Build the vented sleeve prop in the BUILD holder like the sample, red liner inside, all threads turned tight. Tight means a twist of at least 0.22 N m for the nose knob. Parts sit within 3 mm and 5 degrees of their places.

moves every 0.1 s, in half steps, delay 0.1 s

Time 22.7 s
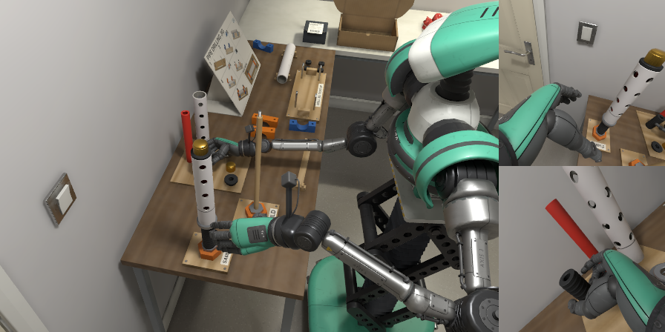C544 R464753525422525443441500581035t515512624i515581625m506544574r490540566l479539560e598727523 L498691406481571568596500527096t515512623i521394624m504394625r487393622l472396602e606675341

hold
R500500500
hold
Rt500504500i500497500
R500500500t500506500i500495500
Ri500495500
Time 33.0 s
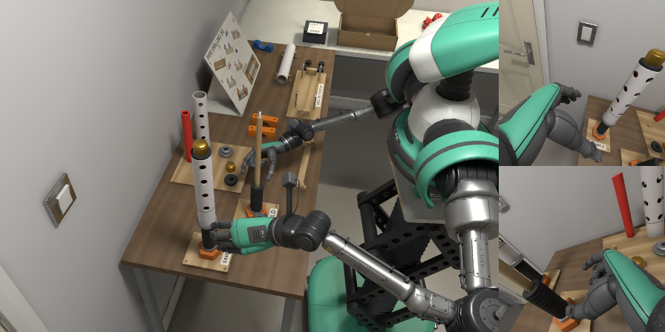C544 R509746502469547417407501536049t515503624i515590625m506543574r490541566l478539559e626720563 L498691406481571568596500527096t515512623i521394624m504394625r487393622l472396602e606675341

R445532624529518485500
R451526625529518485500
R454520627529520485500
R457516627527524486500e469484515
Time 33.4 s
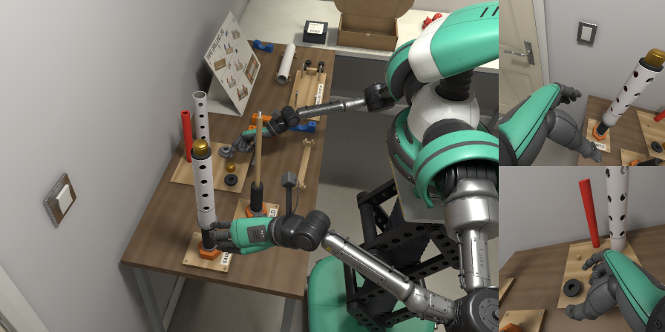C544 R498753527466566433412502547049t515503624i515590625m506543574r490541566l478539559e620717567 L498691406481571568596500527096t515512623i521394624m504394625r487393622l472396602e606675341

R462516627527526486500
R467518621524526486500
R473518594521524488500
R481516567516520491500
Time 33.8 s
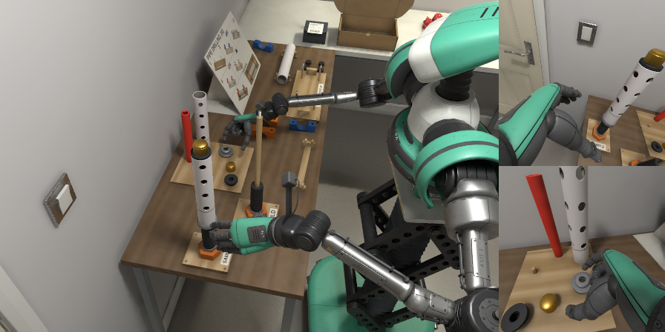C544 R491757553463579451421501562049t515503624i515590625m506543574r490541566l478539559e613714570 L498691406481571568596500527096t515512623i521394624m504394625r487393622l472396602e606675341

R490510534
hold
hold
hold
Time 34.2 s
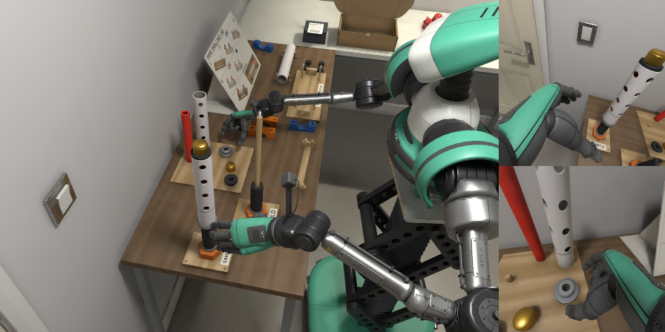C544 R488759560463583458425500567049t515503624i515590625m506543574r490541566l478539559e610714569 L498691406481571568596500527096t515512623i521394624m504394625r487393622l472396602e606675341

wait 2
R494514492
R487528485502500499500
R483540480
R481540479
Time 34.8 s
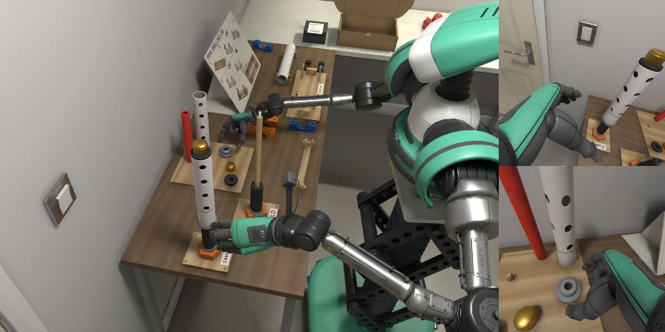C544 R487762558463583458425500567049t515503624i515590625m506543574r490541566l478539559e609715567 L498691406481571568596500527096t515512623i521394624m504394625r487393622l472396602e606675341

R485536481
R487528485
R493516493
R498506497
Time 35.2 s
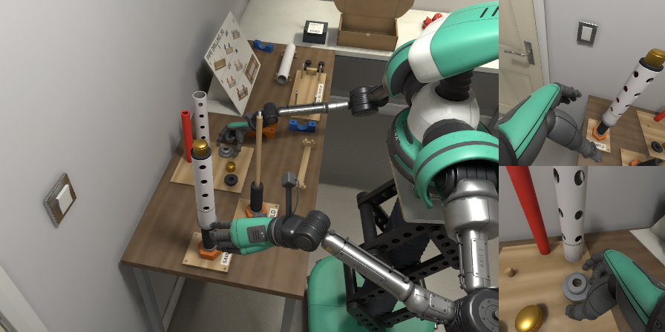C544 R484769554463583459425500567049t515503624i515590625m506543574r490541566l478539559e605717562 L498691406481571568596500527096t515512623i521394624m504394625r487393622l472396602e606675341

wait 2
Rt500503500i500497500
Rt500505500i500494500
R501498502t500505500
Rt500505500i500494500
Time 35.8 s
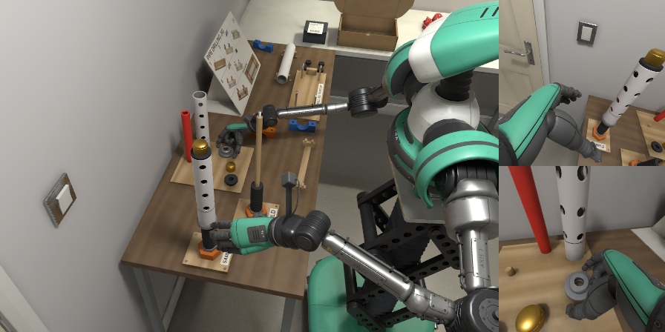C544 R484770554463583459426500567045t515505624i515588625m506543574r490541566l478539559e604718561 L498691406481571568596500527096t515512623i521394624m504394625r487393622l472396602e606675341

Rt500505500i500495500
R500500500t500504500i500495500
Rt500504500i500495500
hold
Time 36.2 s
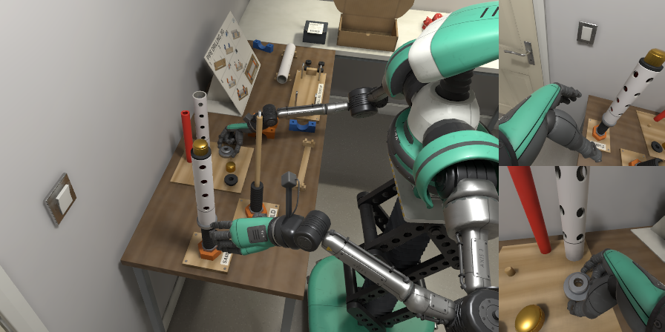C544 R484770554463583459426500567037t515511624i515581625m506543574r490541566l478539559e604718561 L498691406481571568596500527096t515512623i521394624m504394625r487393622l472396602e606675341

Rt500513499i501487499m500500498r500500498l501500498
Rt501522497i502479497m500500497r500500497
Rt502525496i503476495m500500497l501500497
Rt502527496i503475495m500500497r500500497
Ri503474495m500500497r500500497l501500497
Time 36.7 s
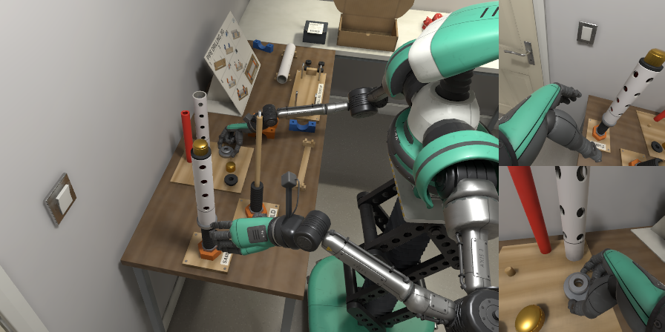C544 R484770554463583459426500567034t515512624i515579625m506544571r490540564l479539557e604718561 L498691406481571568596500527096t515512623i521394624m504394625r487393622l472396602e606675341

Rm500500497r500500497
Rt502526495m500500497r500500497l500500498
Rm500500497r500500497l500500498
hold
Rm500500497r500501498l500501498
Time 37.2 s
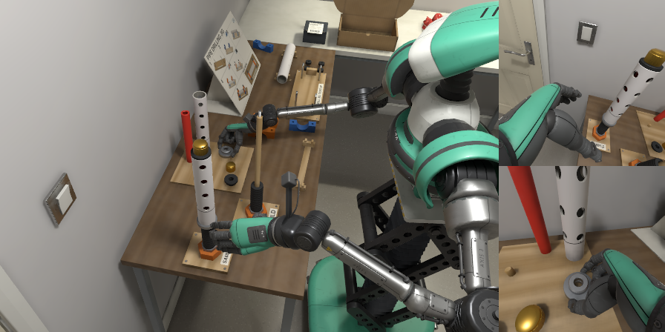C544 R484770554463583459426500567034t515513624i515580626m506544566r490540559l479539553e604718561 L498691406481571568596500527096t515512623i521394624m504394625r487393622l472396602e606675341

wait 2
R500496500m500501499r499501499l500501499
R500478500
R500460500497500500500
R501458502487498499500r500501499l500501500
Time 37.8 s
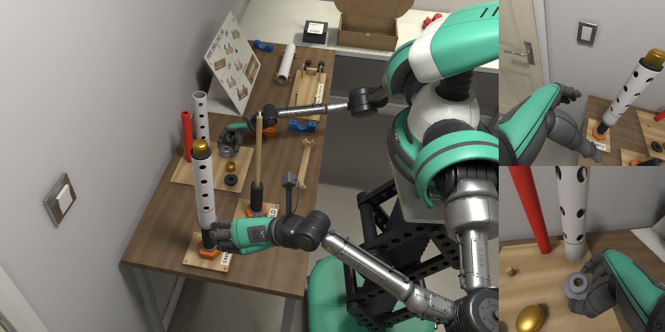C544 R484769554463583459426500567034t515513624i515580626m506544563r490542557l478541551e605717561 L498691406481571568596500527096t515512623i521394624m504394625r487393622l472396602e606675341

R508464501476494500500
R525452494460490499500
R542432487450488498500
R557410477452488497500e549466553
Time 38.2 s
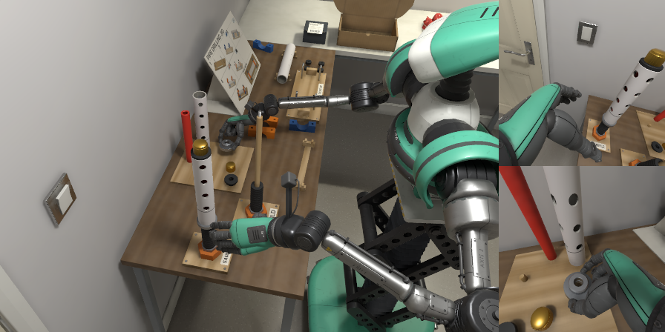C544 R486760553465576445423511563034t515513624i515580626m506545563r490542556l478542551e607714567 L498691406481571568596500527096t515512623i521394624m504394625r487393622l472396602e606675341

R564398470456488497500
R567390463463488496500
R566390461469490497500
R562388459476490497500
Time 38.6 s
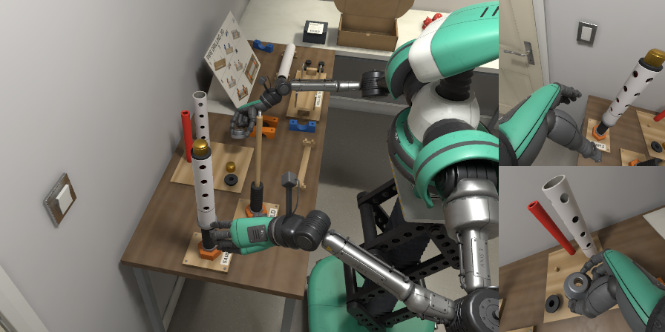C544 R498740547471556422420530551034t515513624i515580626m506545563r490542556l478542551e617708576 L498691406481571568596500527096t515512623i521394624m504394625r487393622l472396602e606675341

R559388459479490498500
R555386457482492498500
R552386456483492497500
R548384454486492498500
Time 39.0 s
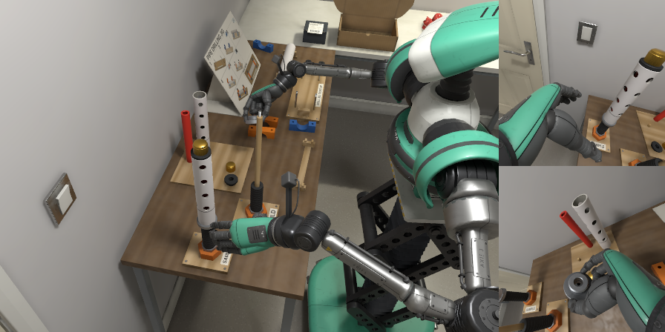C544 R510717539476544413418538542034t515513624i515580626m506545563r490542556l478542551e626702582 L498691406481571568596500527096t515512623i521394624m504394625r487393622l472396602e606675341

R544382452489492498500
R539382451492494499500
R534380447494494499500t503525495r500501499
R527378444e465446527
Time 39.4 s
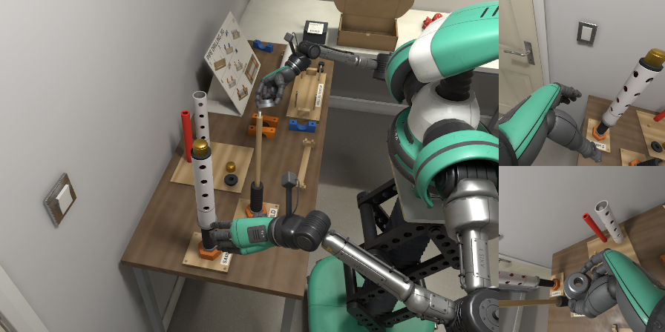C544 R520693529481538409416542535034t515513624i515580626m506545563r490542556l478542551e627696585 L498691406481571568596500527096t515512623i521394624m504394625r487393622l472396602e606675341

R522382444500496500500e456428531
R513400449503496500500e457416530
R505420458503496500500e463416524
R499428464503498500500e463430514
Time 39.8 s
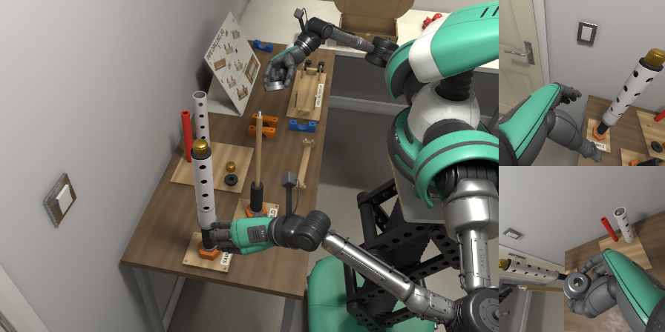C544 R524671518484538409416543533034t516513624i515580626m506545563r490543556l478542551e619683591 L498691406481571568596500527096t515512623i521394624m504394625r487393622l472396602e606675341

R496432463506500501500
R493432459508502501500
R483432448513502501500
R472428439520504501500
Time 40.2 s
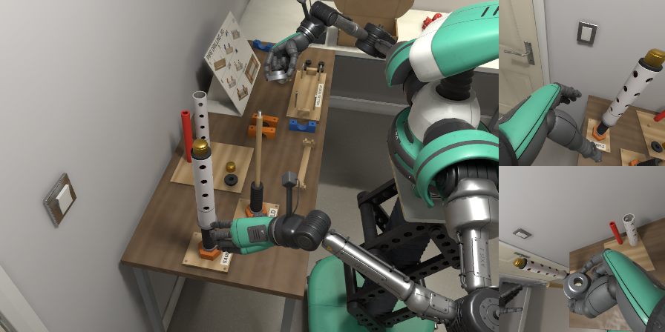C544 R524657510484542411416541535034t516513624i515580626m506545563r490543556l478542551e607674591 L499691406481571568596500527096t515512623i521394624m504394625r487393622l472396602e606675341

R464432428528506502500
R457450413539512504500
R454476403549516507500
R462514404557522512500
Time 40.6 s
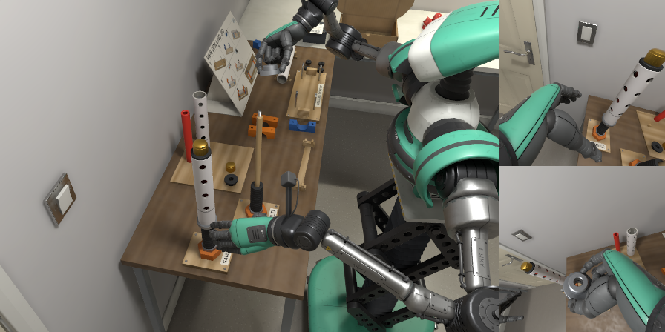C544 R517646496480559421417533545034t516513624i515580626m506545563r490543556l478542551e579667577 L498691406481571568596500527096t515512623i521394624m504394625r487393622l472396602e606675341

R477544414555524513500e433436415
R494556436544520511500e463444443
R504548461530514508500e482458467
R506528484516508506500e492476481
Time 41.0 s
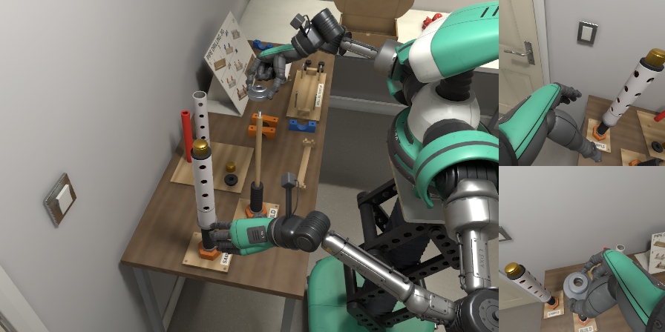C544 R511653480466581451424507564034t516513624i515580626m506545563r490543556l478542551e564654560 L498691405481571568596500527096t515512623i521394624m504394625r487393622l472396602e606675341

hold
hold
R500500500
R502504499
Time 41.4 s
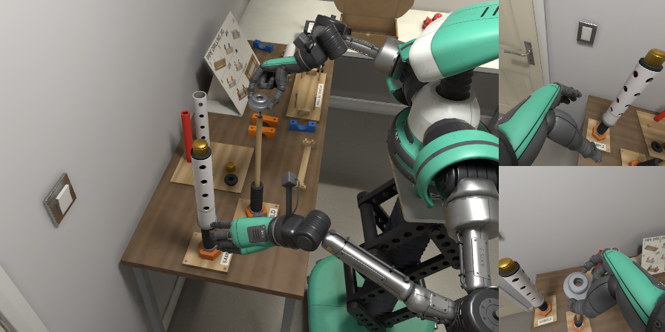C544 R512657478462583459426500568034t516513624i515580626m506545563r490543556l478542551e563651558 L498691406481571568596500527096t515512623i521394624m504394625r487393622l472396602e606675341

R503520498500498497500e505496507
R503538498e508494511
R502550499e508506514
R501558502e505520511
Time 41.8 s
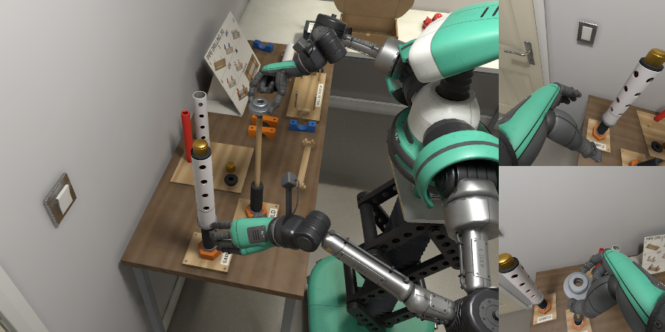C544 R512661478463583459426500567034t516513624i515580626m506545563r490543556l478542551e564651559 L498691406481571568596500527096t515512623i521394624m504394625r487393622l472396602e606675341

R500574500e505534514
R500590500e506540515
R502606499e506550513
R502614499e507550510
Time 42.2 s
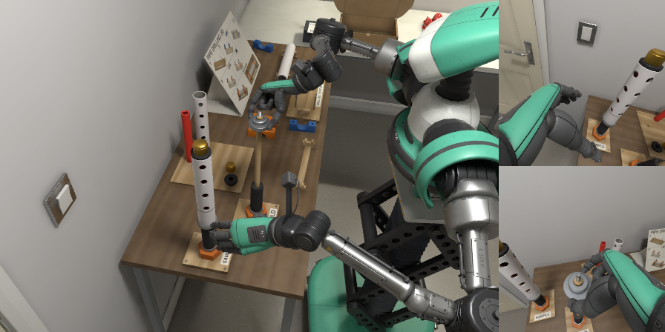C544 R512676478464583459426501567034t516513624i515580626m506545563r490543556l478542551e565656562 L498691406481571568596500527096t515512623i521394624m504394625r487393622l472396602e606675341

R501618502e510550510
R501618502e509556503
R502616499e510562500
R502618499e510560498
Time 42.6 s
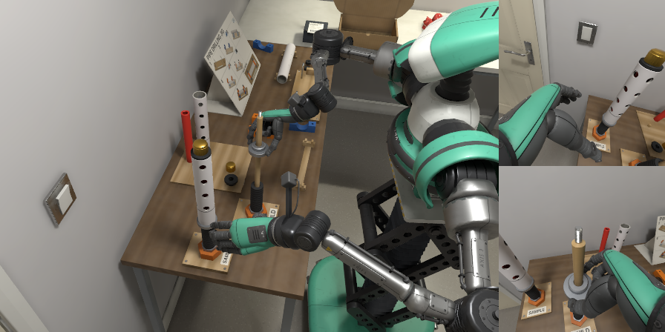C544 R512699478464583459426501567034t516513624i515580626m506545563r490543556l478542551e566667564 L498691406481571568596500527096t515512623i521394624m504394625r487393622l472396602e606675341

R502614499e510552498
R502604499e509544496
R503582500e508534494
R501560502e507524495
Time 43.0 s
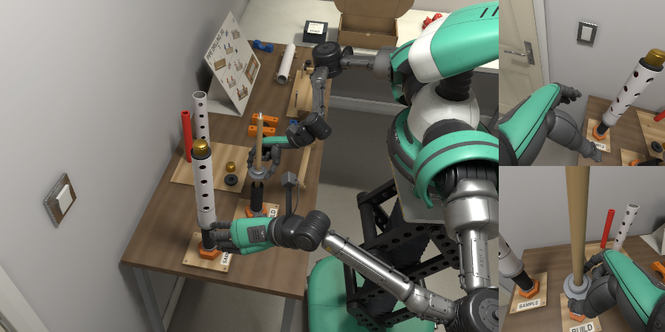C544 R512722478464583458426501567034t516513624i515580626m506545563r490543556l478542551e568678563 L498691406481571568596500527096t515512623i521394624m504394625r487393622l472396602e606675341

R500540500
R500530500
R502516499
hold
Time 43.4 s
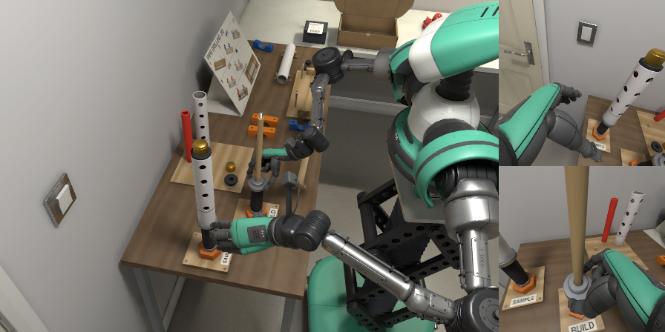C544 R512732478463583458426501567034t516513624i515580626m506545563r490543556l478542551e569682562 L498691406481571568596500527096t515512623i521394624m504394625r487393622l472396602e606675341

hold
hold
Rt501517498i501481497
Rt500505500i500494500
Rt500499500i500501500
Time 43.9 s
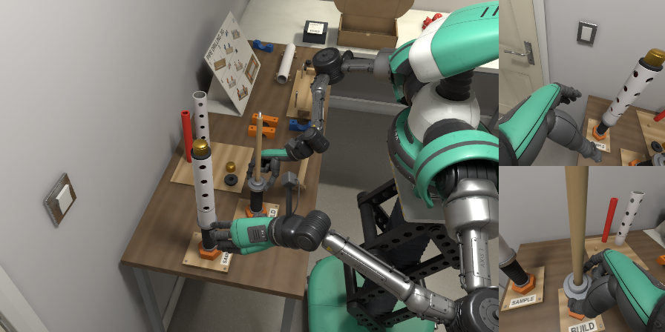C544 R512732478463583458426500567034t516514624i516580626m506545563r490543556l478542551e570682563 L498691406481571568596500527096t515512623i521394624m504394625r487393622l472396602e606675341

Rt500499500i500501500
Rt500498500i500501500
Rt500498500i500501500
Rt500494500i500505500m500499502r500499502l500499501
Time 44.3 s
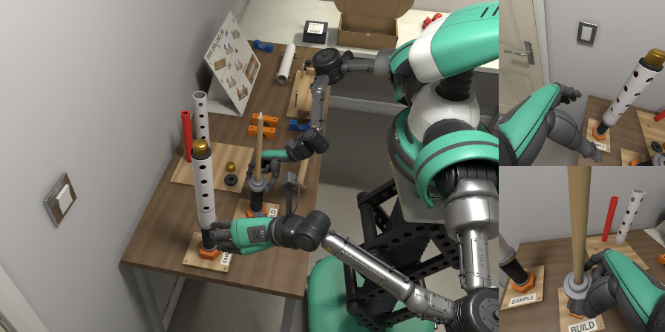C544 R513733478464583458426501567037t516512624i516583626m506545563r490543556l478542551e569683562 L498691406481571568596500527096t515512623i521394624m504394625r487393622l472396602e606675341

Rt499489500i500512500m500499506r500498504l501498503
Rt499489500i500513500m500498507r500497505l501498506
Rt499493500i500506500m500499507r500499506l500500504
Rm500500505l500500502
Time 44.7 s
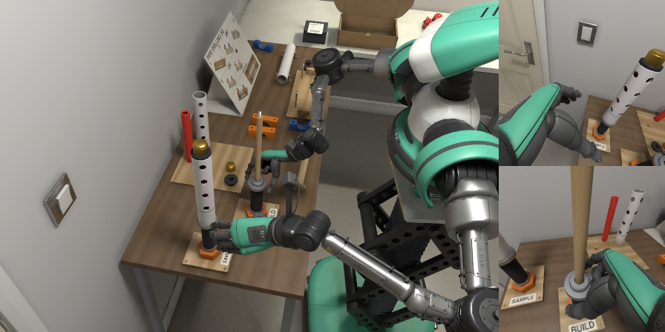C544 R513733477464583458426501567052t515502625i515594626m506543568r490541559l479540554e569683562 L498691406481571568596500527096t515512623i521394624m504394625r487393622l472396602e606675341

Rm500501504r500501503l500500502
Rr500500502
Rr500500502
R501498502l500500501
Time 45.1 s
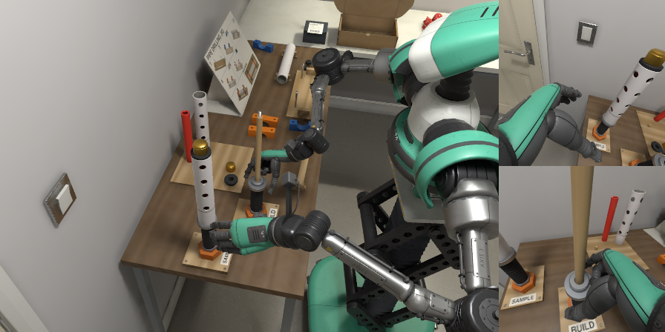C544 R513733477464583458426501567055t515499625i516594626m506543574r490541565l478540558e569683562 L498691406481571568596500527096t515512623i521394624m504394625r487393622l472396602e606675341

Rr500499501l500500501
R502494503
R511476512
R516458523503500500500
R518452536511498502500l501499501
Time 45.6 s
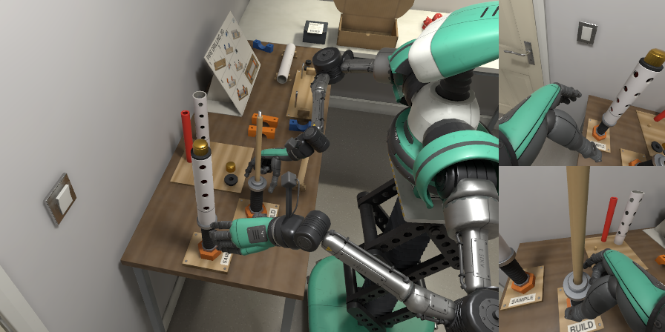C544 R513731479464583458426501567055t515499625i516594626m506543574r490540566l478540559e570682564 L498691406481571568596500527096t515512623i521394624m504394625r487393622l472396602e606675341

R514458551517496503500e517464535
R498470582521500505500e532464549
R485482611520508508500e548466562
R478490630514518512500
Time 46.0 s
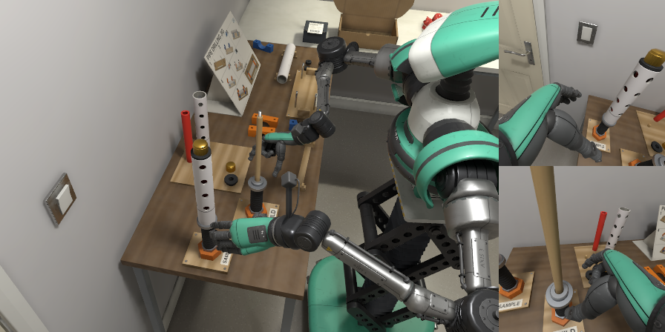C544 R515723490462586466425493566055t515499625i516594626m506543574r490540566l479539560e574675571 L498691406481571568596500527096t515512623i521394624m504394625r487393622l472396602e606675341

R478492633504530519500
R486494627494544526500
R497492614488556532500e540506526
R515494595486562536500
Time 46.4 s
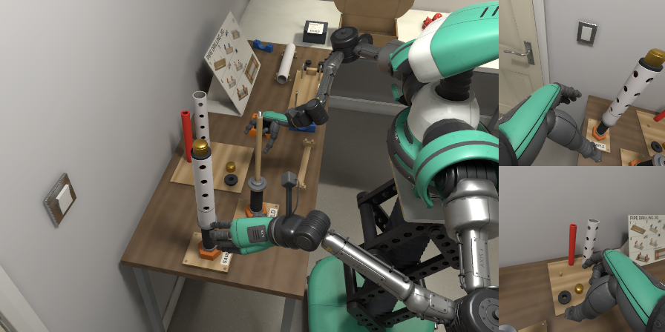C544 R511721516446582479441482579055t515499625i516594626m506543574r490540566l479539560e587673582 L498691406481571568596500527096t515512623i521394624m504394625r487393622l472396602e606675341

R528500575485564535500
R541508559487562531500
R544508545489554527500e504552485
R534508528493538517500e506546488
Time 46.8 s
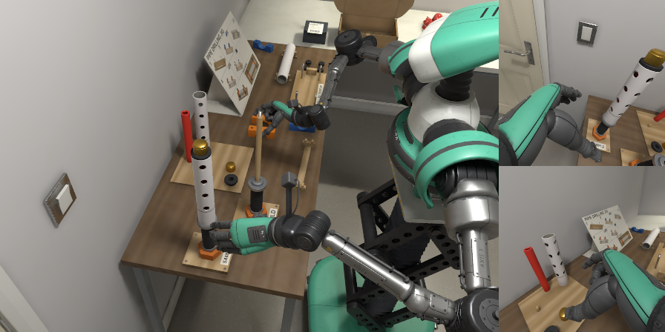C544 R515720534424565500484481597055t515499625i516594626m506544574r490540566l479539560e590678583 L498691406481571568596500527096t515512623i521394624m504394625r487393622l472396602e606675341

R522506514496522508500e506532491
R512504506499512506500e501518494
R506502488498504504500e512544486
R502502479496502505500e539588475
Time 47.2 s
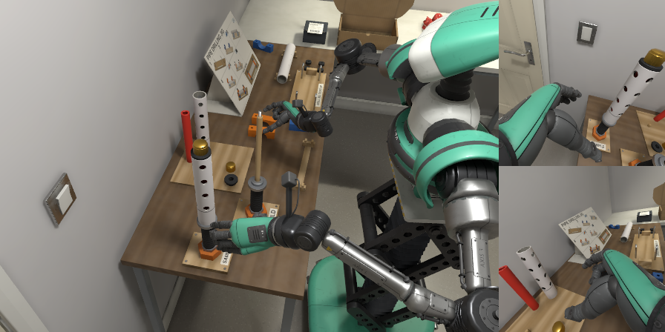C544 R520721539420559513504484599055t515499625i516594626m506543574r490540566l479539560e592684582 L498691406481571568596500527096t515512623i521394624m504394625r487393622l472396602e606675341

R509502499496508505500e569614466
R527508535501522504500e592614460
R545516551500536510500e602614441
R557522550498544514500e603604423
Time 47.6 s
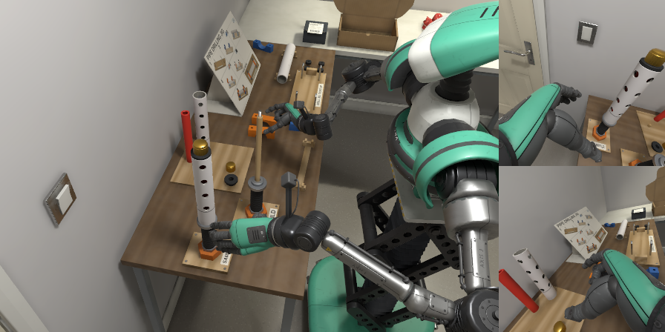C544 R522722539419557517511487598055t515499625i516594626m506544574r490540566l479539560e603704576 L498691406481571568596500527096t515512623i521394624m504394625r487393622l472396602e606675341

R560524544498542514500e589582425
R547518533500534510500e563552444
R524510517e530526469
R506502505
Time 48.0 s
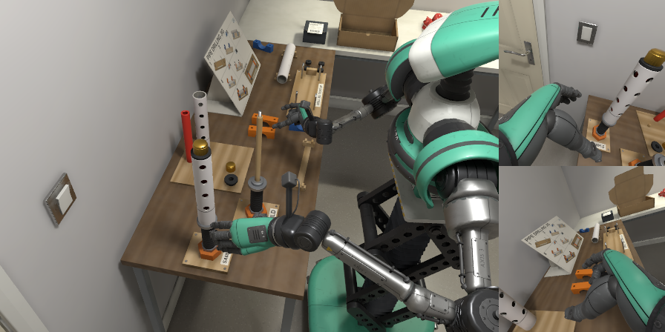C544 R533725549423551537538490592055t515499625i516594626m506544574r490540566l479539560e621720563 L498691406481571568596500527096t515512623i521394624m504394625r487393622l472396602e606675341

hold
hold
hold
hold
hold
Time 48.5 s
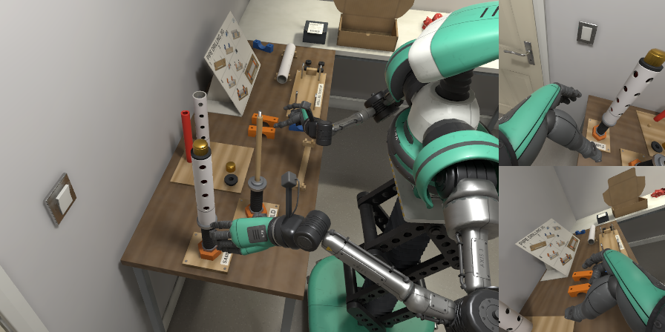C544 R534726550423550539540490591055t515499625i516594626m506544574r490540566l479539560e622721561 L498691406481571568596500527096t515512623i521394624m504394625r487393622l472396602e606675341

R499498498
hold
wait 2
B501501503
B503505515
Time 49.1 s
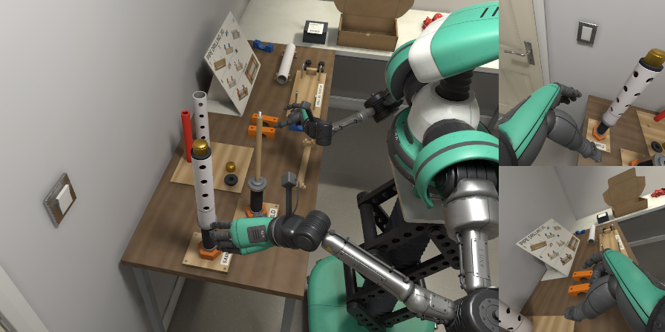C544 R533726549423550539540490591055t515499625i516594626m506544574r490540566l479539560e622721561 L498691406481571568596500527096t515512623i521394624m504394625r487393622l472396602e606675341

R500500500 B507512534
B510518551
B512521559
L498504492502500499500 B511521556
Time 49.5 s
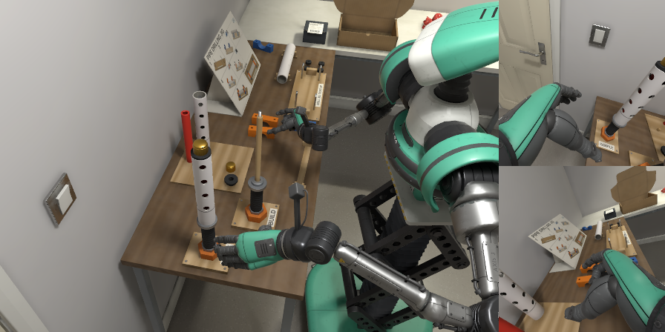C544 R525726539420550533533491594055t515499625i516594626m506544574r490540566l479539560e611721557 L502690393476571566594500535096t515512623i521394624m504394625r487393622l472396602e613675336

B509517545
B505510527
hold
hold
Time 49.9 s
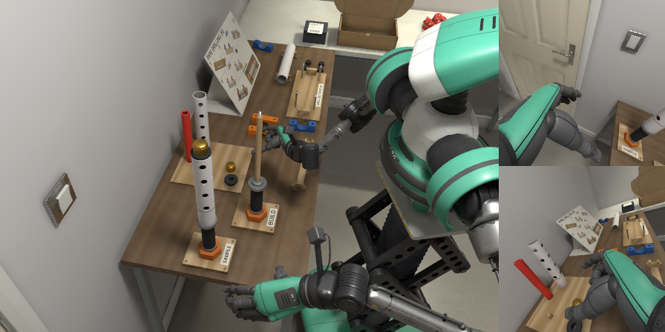C544 R512725516417550523520490597055t515499625i516594626m506543574r490540566l479539560e596721547 L508691368468571563588499547096t515512623i521394624m504394625r487393622l472396602e626675328

hold
hold
hold
hold
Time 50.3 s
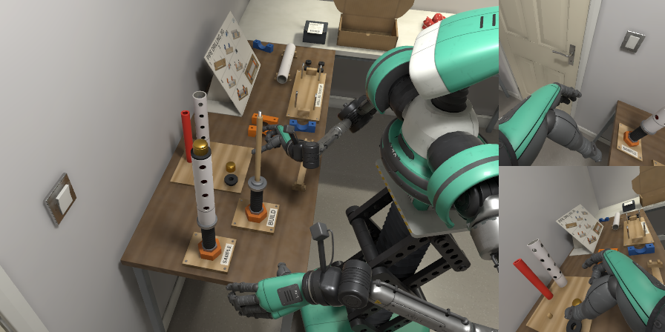C544 R512726518417550522520490597055t515499625i516594626m506544574r490540566l479539560e596721547 L508690370467571562588500547096t515512623i521394624m504394625r487393622l472396602e626675329

hold
hold
hold
hold
